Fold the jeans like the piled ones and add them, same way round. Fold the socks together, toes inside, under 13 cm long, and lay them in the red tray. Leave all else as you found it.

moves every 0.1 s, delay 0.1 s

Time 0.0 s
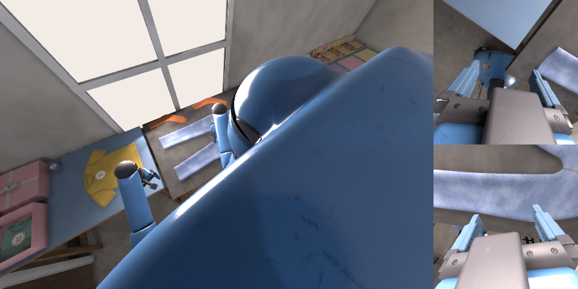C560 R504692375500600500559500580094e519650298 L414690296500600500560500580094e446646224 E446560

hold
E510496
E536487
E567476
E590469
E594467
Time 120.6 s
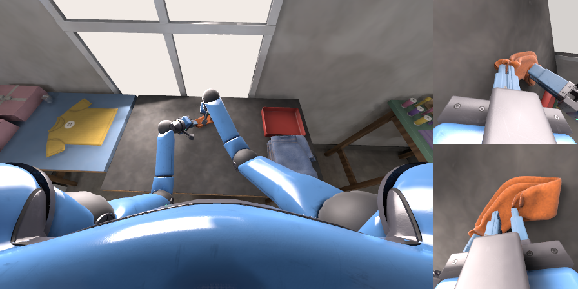C562 R488671387489595530599514492022e528628299 L469675378544566560565430529004e446649264 E500562

R501482500499500504508
R501482499499500504500
R502485499498500504515
R505490499498499503500
R508493500498498503507
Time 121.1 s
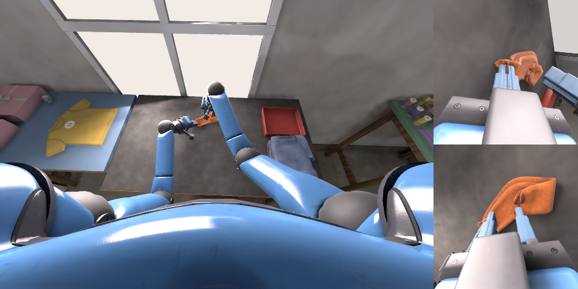C562 R489663387482594527597521492037e530628300 L469675378544566560565430529004e446649264 E500562

R512496499497498503500
R517496499497498502506
R522496499498498502500
R526496499498498502507
R530497499497499502500
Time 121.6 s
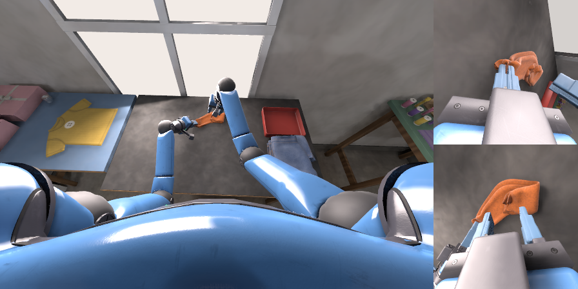C562 R498660387477595523597525495056e535628301 L469675378544566560565430529004e446649264 E500562

R533497499497499503507
R537498499497498503500
R541499499498498502506
R543499499498498502500
R541499499497498502500
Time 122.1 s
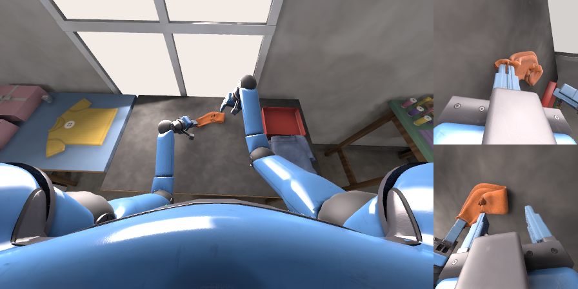C562 R519659386471594517595530497070e545630301 L469675378544566560565430529004e446649264 E500562

R526499500
R509500500
hold
L500499499501500499500
hold
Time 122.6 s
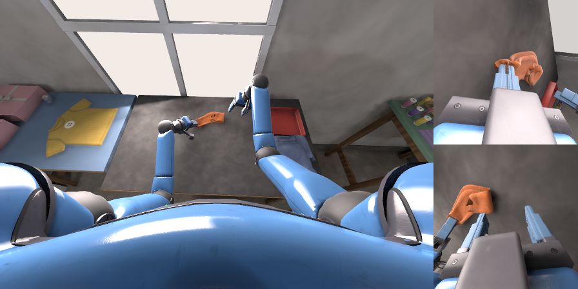C562 R528659386470594515595531497070e551630302 L469675378544566561565430529004e446649264 E500562

L500500500500500500500
R501499500 L500499500
R506499499 L501496501498500503500
R511499499500500501500 L502492501496500507500
R513499498 L503489502496501508500
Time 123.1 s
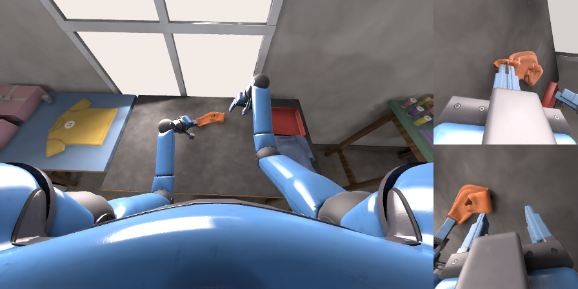C562 R530659386470594515595531497070e551630302 L469674378542568559567432530004e446649264 E500562

R514498498 L505489502496500508500
R514498498 L506489503496500508500
R513499498499500500500 L506489503495501508500
R513499498 L508489504495502511500
R513499499499499501500 L510489504495504513500
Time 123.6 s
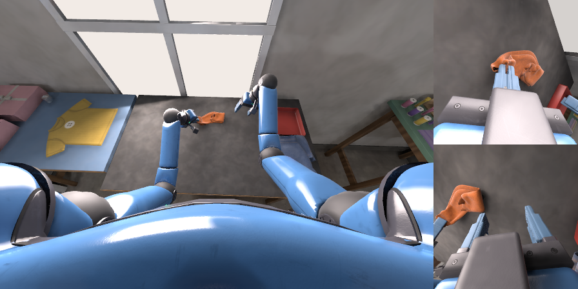C562 R537658385469594514595532497070e554631302 L472668380531579553577447534004e448646272 E500562

R514499499 L513488505494505514500
R514499498 L515489505494505514500
R513498498 L516491506495505514500
R514498498 L516493505495506515500
R514498498499500501500 L517496505495506515500
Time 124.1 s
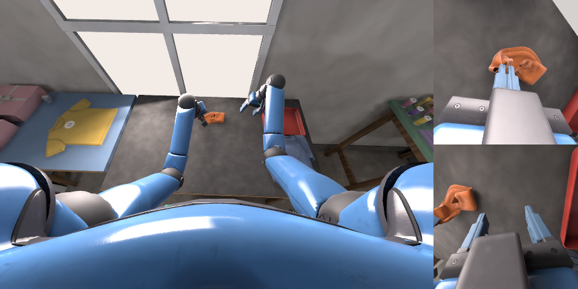C562 R544658384468594513594533498070e558631302 L480663383512590542591473530004e455641285 E500562

R513499498 L518498506496506515500
R513499499 L518499506496506515500
R513499499 L519499505496506515500
R514498498 L518499504497506516500
R514498498 L517499504497506515500
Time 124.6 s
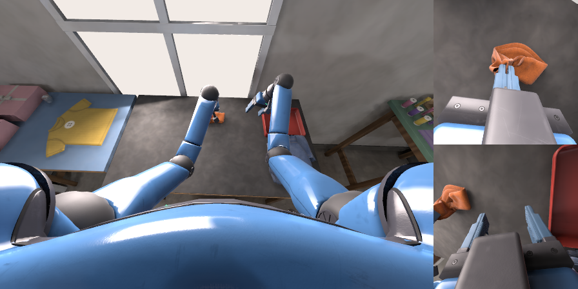C562 R552657383467594512594534497070e561630302 L490662386490593535598503520004e466633295 E500562

R513498498499500501500 L516500503497505513500
R512499499 L515502502498503511500
R507499499 L514504502499503510500
L513505502499503509500
R500500500 L512506501499503509500
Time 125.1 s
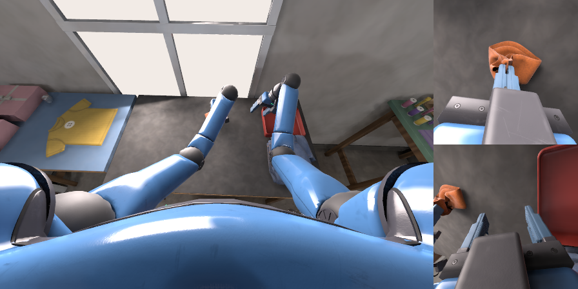C562 R557656383466593512594535497070e564629302 L498663387471590532596526512004e476626299 E500562

R500500500 L510506501499503509500
L509506501499503508500
L508506500499502507500
L506507500500501507500
L505507500500501507500
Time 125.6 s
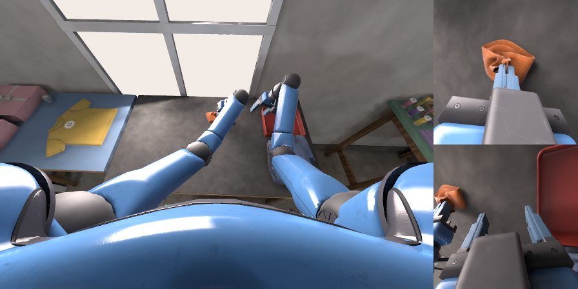C562 R557657383466593512594534497070e564629302 L504667388459585532591541507004e483620302 E500562

hold
hold
hold
hold
hold
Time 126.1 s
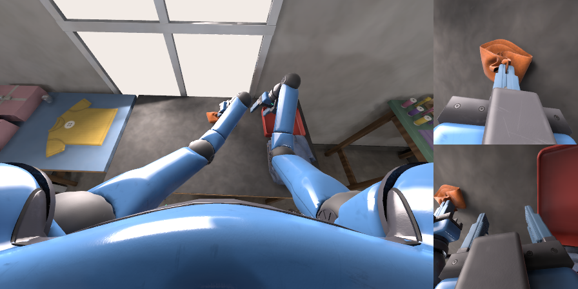C562 R557656383466593512594534497070e564629302 L504668388455583532589545507004e486617303 E500562

hold
L502503500
L504505500500500498500
L504505499
L502503499500500498510
L501502500501500496505
